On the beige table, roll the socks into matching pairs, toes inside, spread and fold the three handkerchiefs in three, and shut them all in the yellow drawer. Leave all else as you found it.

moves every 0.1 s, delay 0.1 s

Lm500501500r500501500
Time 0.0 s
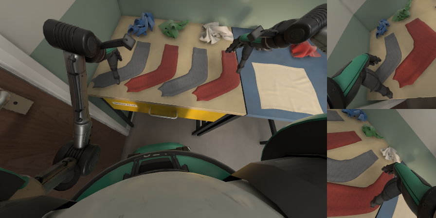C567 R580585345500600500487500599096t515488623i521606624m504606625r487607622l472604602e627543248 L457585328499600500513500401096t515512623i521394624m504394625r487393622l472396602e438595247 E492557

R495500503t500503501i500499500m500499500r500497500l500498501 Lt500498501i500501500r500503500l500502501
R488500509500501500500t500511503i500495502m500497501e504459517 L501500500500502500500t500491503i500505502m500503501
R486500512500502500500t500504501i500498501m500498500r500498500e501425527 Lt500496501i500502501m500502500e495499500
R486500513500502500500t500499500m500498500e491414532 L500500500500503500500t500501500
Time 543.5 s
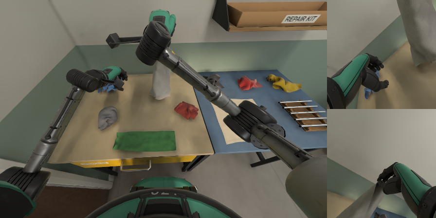C552 R499540364512569571508428569000t515548620i522555625m504554624r487551622l473553609e563568292 L450588358506593536483536408041t515481624i521425625m504425625r487424622l472422609e407588251 E500546

R498506488503516499500i498484493 L498503497
R498506490504516499500r500499500 L498503497500499500500
R498507492504516499500l500499500 L498502497
R498508494504516500500 L499501497501499500500
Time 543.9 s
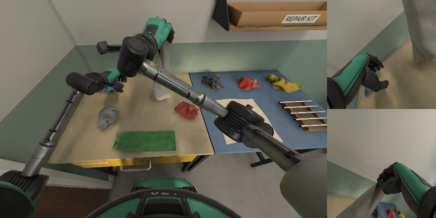C552 R499543359528565570522424562000t515548620i522555625m504554624r487551622l473553609e555568292 L449590357506593536485536408041t515481624i521425625m504425625r487424622l472422609e406589249 E500546

R498508496504516500500e481494502
R498508499504514500500e485490504 L500501499
R501508502501509500500e493490505
R503510505499504501500e500495503
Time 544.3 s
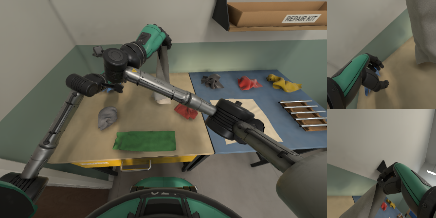C552 R498546358542561567533421552000t515548620i522555625m504554624r487550622l472552609e548566292 L449590356505593537485537408041t515481624i521425625m504425625r487424622l472422609e406589248 E500546

R506512509497501501500
R508514512497500502500
R509516515497500502500e504510495
R510517517497500502500
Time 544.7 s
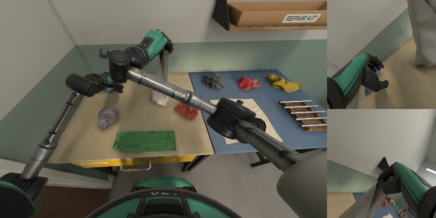C552 R501551362542565564536424554000t515548620i522555625m504554624r487550622l472552609e548566293 L449590356505593537485537408041t515481624i521425625m504425625r487424622l472422609e406589248 E500546

R510518518497500502500
R511517517498500502500
R510518516498500502500
R509518515497500502500
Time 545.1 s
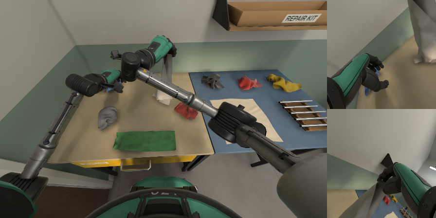C552 R505558369541568561538427556000t516548620i522555625m504554624r487550622l472552609e550569291 L449590356505593537485537408041t515481624i521425625m504425625r487424622l472422609e406589248 E500546

R508518515497499502500
R509519515497499502500e507499501
R509520515496500502500e507497502
R510519516496500503500
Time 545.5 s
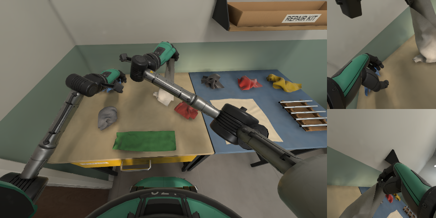C552 R509567375539572558540430560000t515548620i522555625m504554624r487550622l472552609e552570290 L449590356505593537485537408041t515481624i521425625m504425625r487424622l472422609e406589248 E500546

R509520516497500503500
R509520516497500503500
R509520515497500502500
R509519515497500502500t503518491
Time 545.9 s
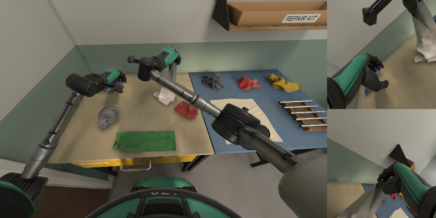C552 R512575381536576554542435563000t516548620i522555625m504554624r487550622l472552609e553570290 L449590356505593537485537408041t515481624i521425625m504425625r487424622l472422609e406589248 E500546

R509519515497500502500
R508518515496500502500 L500500500500499500500
R508517514497500502500 L501500499501498500500
R508516514498500502500m501493497 L503500498503497500500
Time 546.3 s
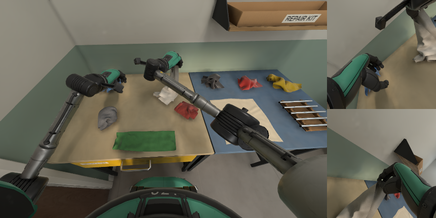C552 R516583388534580550544440566000t516549620i522556625m504554624r487550622l472552609e553570290 L449590356505593537486537408041t515481624i521425625m504425625r487424622l472422609e406589248 E500546

R509516514498499502500t503518490 L506501496503497500500
R508515513 L508502495503497500500
R508515513498500501500 L509504494503496499500
R508515513498500502500 L511504494503496499500
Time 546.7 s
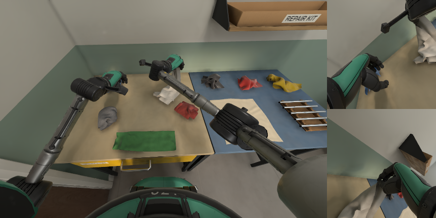C552 R519590393532582548545442568000t516549620i522556625m504554624r487550622l472552609e552570290 L451590355503591541490541409041t515481624i521425625m504425625r487424622l472422609e408591246 E500546

R508514513498500502500 L512503493503497500500
R507514513498500501500 L514504492503497500500
R507513513498500501500 L515505491503497500500
R507512512e496490505 L514505491503497500500
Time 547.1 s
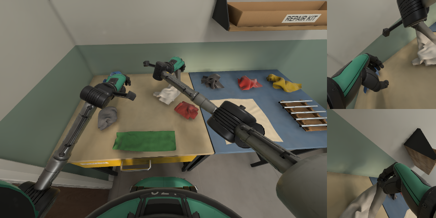C552 R522596398531584545546445570000t516549620i522556625m504554624r487550622l472552609e550568291 L456592352502589545495545411041t515481624i521425625m504425625r487424622l472422609e413595242 E500546

R505508507499500501500 L509503494502498500500
hold
hold
hold
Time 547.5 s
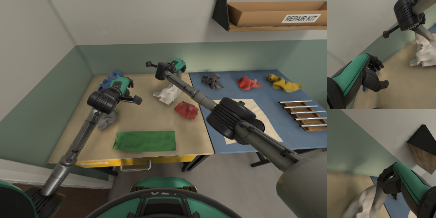C552 R523599401529585544547447571000t516549620i522556625m504554624r487550622l472552609e548566293 L459594350501588547497547412041t515481624i521425625m504425625r487424622l472422609e417597240 E500546

hold
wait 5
L511504501501502500500
L523508502502505500500
L529510503503506499500
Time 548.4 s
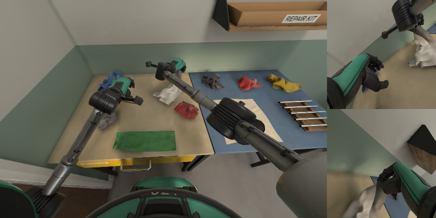C552 R523599401530585544547447571000t516549620i522556625m504554624r487550622l472552609e549566293 L462595351502588548495548412041t515481624i521425625m504425625r487424622l472422609e417597240 E500546

L529509503504506499500
L529510502504506499500
L529510502503507499500
L528510502503507499500
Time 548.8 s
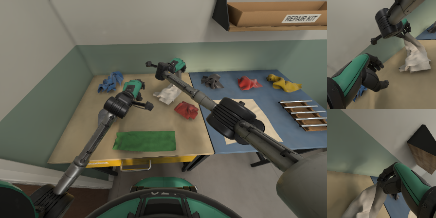C552 R523599401530585544547447571000t516549620i522556625m504554624r487550622l472552609e549566293 L474599352507585552488552415041t515481624i521425625m504425625r487424622l472422609e422599240 E500546

L528510503504507499500
L528510502504506499500
L529510502503506499500i500501500m500501500r500501500l500501500
L528509502503506499500
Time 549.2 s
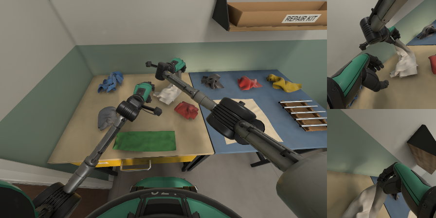C552 R523599401530585544547447571000t516549620i522556625m504554624r487550622l472552609e549566293 L485603354513583555481556419041t515481624i521425625m504425625r487424622l472422609e426600241 E500546

L529510503503507499500
L528510503504507499500
L528510503504506499500t500499500
L528510502503506499500
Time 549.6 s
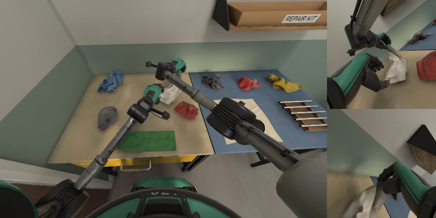C552 R523599401530585544547447571000t516549620i522556625m504554624r487550622l472552609e549566293 L497607355519580557475560424041t515481624i521426625m504426625r487425622l472423609e431601243 E500546

L528509502503506499500
L528509502503507499500
L527509502503506499500
L517506502502504499500
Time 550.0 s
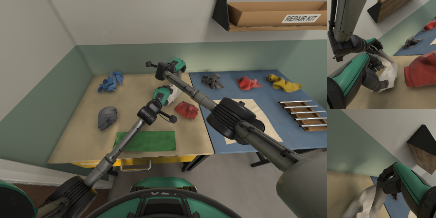C552 R523599401530585544547447571000t516549620i522556625m504554624r487550622l472552609e548566293 L509611357525578558469563429040t515481624i521426625m504426625r487425622l472423609e436602245 E500546

L507502500
hold
hold
hold
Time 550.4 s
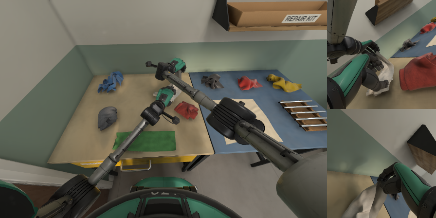C552 R523599401530585544547447571000t516549620i522556625m504554624r487550622l472552609e549566293 L512612357527577558468564430040t515481624i521426625m504426625r487425622l472423609e438602246 E500546

hold
L493503499
L487507497e487499496
L485509497
L488508497
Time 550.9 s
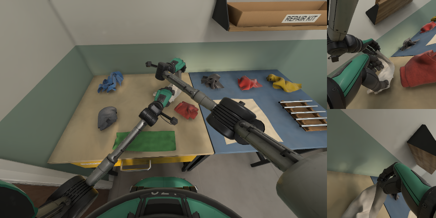C552 R523599401529585544547447571000t516549620i522556625m504554624r487550622l472552609e548566293 L509614356526577558468564430040t515481624i521426625m504426625r487425622l472423609e436602245 E500546

L492507498
L495508499
L498508501
L500509503
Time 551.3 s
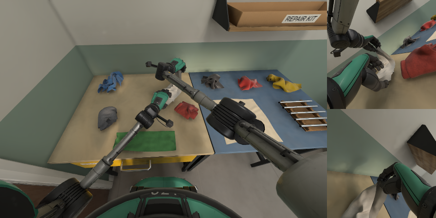C552 R523599401530585544547447571000t516549620i522556625m504554624r487550622l472552609e549566293 L506617356527577559468564430040t515481624i521426625m504426625r487425622l472423609e433602244 E500546

L502507506
L503505507
L504503508
L504502508
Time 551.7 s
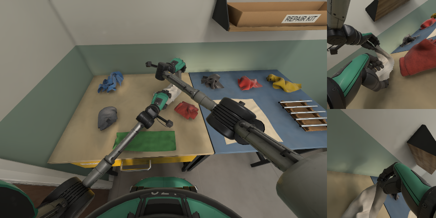C552 R523599401530585544547447571000t516549620i522556625m504554624r487550622l472552609e549566293 L506620358526577559468564430040t515481624i521426625m504426625r487425622l472423609e435602245 E500546

L504500509
L505499510
L506499511
L506499511
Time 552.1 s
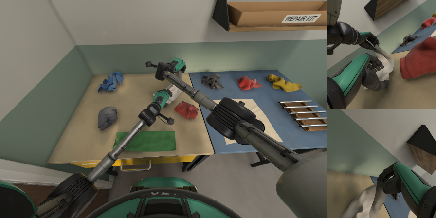C552 R523599401530585544547447571000t516549620i522556625m504554624r487550622l472552609e549566293 L507620362526577558468564430040t515481624i521426625m504426625r487425622l472423609e437601248 E500546

L503500507
hold
hold
hold
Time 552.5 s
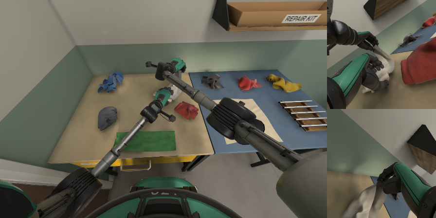C552 R523599401530585544547447571000t516549620i522556625m504554624r487550622l472552609e548566293 L509620365527577559468564430040t515481624i521426625m504426625r487425622l472423609e439600251 E500546

hold
L501501500496500502500t500498500i500501500m500501500r500504500l500504500
L502502501492500504500t500492499i500504500m500502500r500506500l500506500
L502501502490500505500t500498500i500501500m500501500r500504500l500503500
L501502501489500505500t500491498i500505499m500503499r500504500l500504500
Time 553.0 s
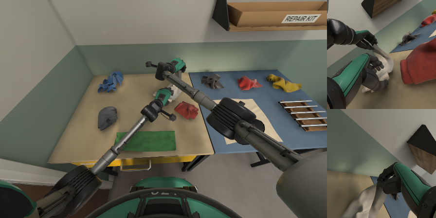C552 R523599401530585544547447571000t516549620i522556625m504554624r487550622l472552609e548566293 L509621365524580555466560427036t515478624i521427625m504427625r487429622l472427609e438599253 E500546

L501501501489500505500t499500500i500502500m500502500r500499500l501500500
L501501501489501505500t500497500i500502500m500501500r500502500l500503500
L501501502489501505500t501489498i500506499m500503499r500503500
L501501502490500505500t500499500i500503500m500504500r500502500
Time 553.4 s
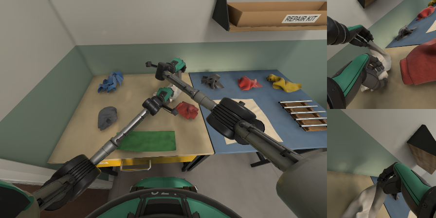C552 R523599401530585544547447571000t516549620i522556625m504554624r487550622l472552609e549566293 L510622365519589542463546419029t515474624i521430625m504429625r487431622l473429609e436596261 E500546

L501500501494500503500t500497500i500502500m500502500r500503500l500503500
Lt500491498i500505499m500504500r500503500l500504500
Lt502477492i500512497m500506498r500503500
Lt502479492i500512497m500507498r500503500l500503500
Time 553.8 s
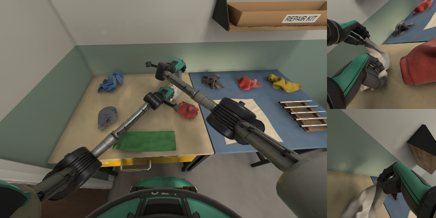C552 R523599401530585544547447571000t516549620i522556625m504554624r487550622l472552609e548566293 L510623365515593533460536416019t516467623i521435625m504432625r487435622l472433609e437594265 E500546

L500500499t499510504i500497502m500502501r500501500l501500500
L500501499t500507503i500499501m500499501r500503500l500502500
Lt501495499i499505499m500502500r500503500l500503500
Lt502482492i499511496m500505498r500504500l500504500
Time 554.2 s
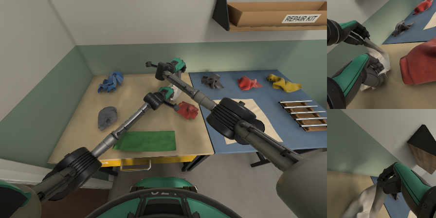C552 R523599401530585544547447571000t516549620i522556625m504554624r487550622l472552609e548566293 L510623364515593533461536416009t516462623i521439625m504437625r487437622l473435609e437594265 E500546

Lt501485494i500509497
L500500499501500500500t502487495i500509497m500504499r500502500l500502500
Lt502486494
L499500499t502484493i499511496m500504499r500501500l500502500
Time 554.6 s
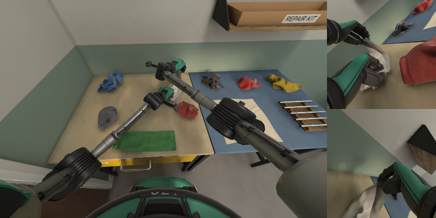C552 R523599401530585544547447571000t516549620i522556625m504554624r487550622l472552609e549566293 L510623364515593533461536416000t516455620i521441624m504440624r487441622l473439609e437594264 E500546

Lt502483492i499513495m500505498r500502500
Lt502482491i499514495m500506498l500502500
L500500499t502482491
Lt502481491i499515495r500501500
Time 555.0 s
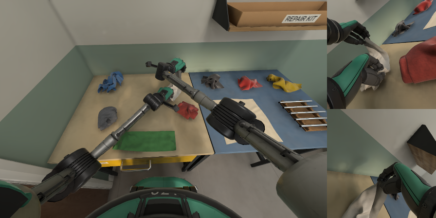C552 R523599401530585544547447571000t516549620i522556625m504554624r487550622l472552609e549566293 L509623364515593534461537416000t516454621i521440625m504442624r487443622l472441609e436594264 E500546

Lm501505498r500501500l500501500
L500500500501500499500i499516494
Lt503481490i500517493m501506498r500502500l500502500
Lm500506498
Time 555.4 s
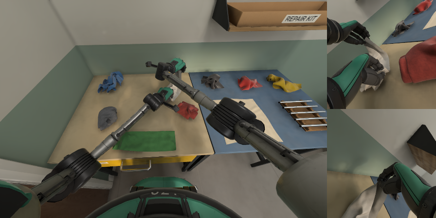C552 R523599401530585544547447571000t516549620i522556625m504554624r487550622l472552609e549566293 L509623364515593534461537416000t516453621i520440625m504442624r487444622l472443609e436594264 E500546

hold
Lt502480490
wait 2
Li498518493m500505498
hold
L500498499
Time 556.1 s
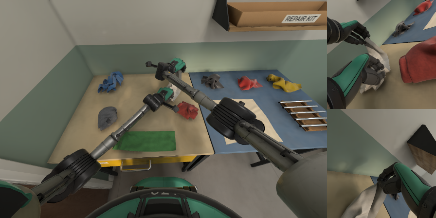C552 R523599401530585544547447571000t516549620i522556625m504554624r487550622l472552609e549566293 L509623364516593535461538416000t517453621i523440625m504444624r487446622l472444609e436595264 E500546

L498494498i497518493r500501500l500501500
L496490496501500500500
L495488495502500499500
L496488495502500499500
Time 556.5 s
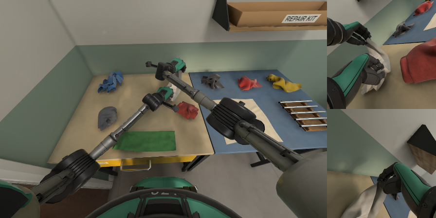C552 R523599401530585544547447571000t516549620i522556625m504554624r487550622l472552609e548566293 L508621363516592535461538416000t517453621i522440626m504445623r487447622l472445609e435595263 E500546

L496488495502500499500i498519493
L495487496e491499499
L495487496501500499500t502480490e491499499
L495487496502500499500e492499498
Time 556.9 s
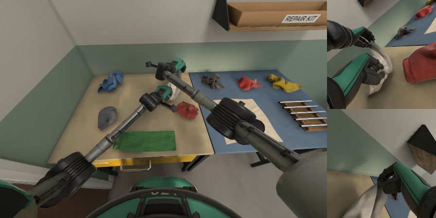C552 R523599401529585544547447571000t516549620i522556625m504554624r487550622l472552609e548566293 L507616361517591537461541417000t516453621i521440626m504445623r487447622l472445609e432595261 E500546

L495488495m501504499
L496489495502500499500i499520492m501505498r500501500l500501500
L498494497t502480489
L499498499
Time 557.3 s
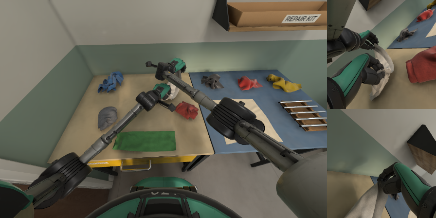C552 R523599401530585544547447571000t516549620i522556625m504554624r487550622l472552609e549566293 L505611360518590540462544419000t517452621i521440626m504445624r487447622l472445609e429595260 E500546

hold
hold
hold
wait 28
Le511506493
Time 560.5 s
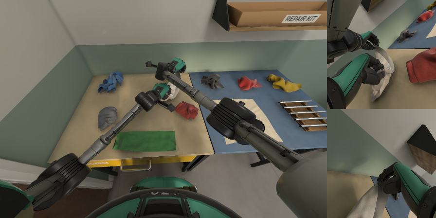C552 R523599401530585544547447571000t516549620i522556625m504554624r487550622l472552609e549566293 L505611359518590540462544419000t517452621i522440626m504445624r487448622l472446609e429595260 E500546

L500499500e523512485
Le531514481
L500499500500499500500e533512481
Le533510482
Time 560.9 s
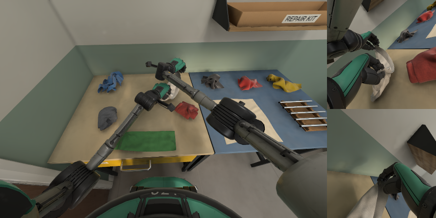C552 R523599401530585544547447571000t516549620i522556625m504554624r487550622l472552609e548566293 L505611359519590540462544419000t517452621i522440626m504445624r487448622l472446609e436599255 E500546

L499500500e524506487
hold
hold
hold
